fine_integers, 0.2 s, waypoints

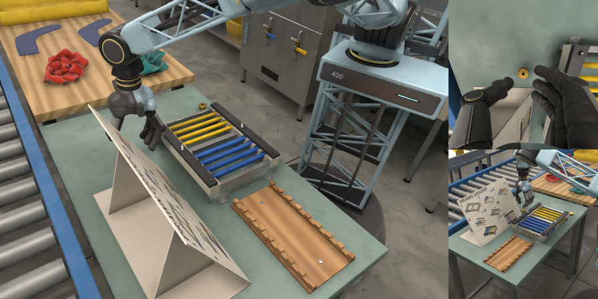R 669 -415 839, 0 -1 -100, -94 34 0, 38, tips 0 -32 176, 30 30 178, 0 29 178, -30 29 178. Base. Camera 1130 180 1415, -65 -42 -63, -58 81 5
66901,-41460,83937,17992,-25713,77,3776,0,-3159,17583,3034,2968,17799,0,2946,17807,-3034,2927,17823,0,0,0

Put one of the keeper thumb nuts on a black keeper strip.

66986,-41491,83071,17996,-25716,101,3889,0,-3220,17607,3034,3029,17812,0,3004,17820,-3034,3009,17849,6,0,1
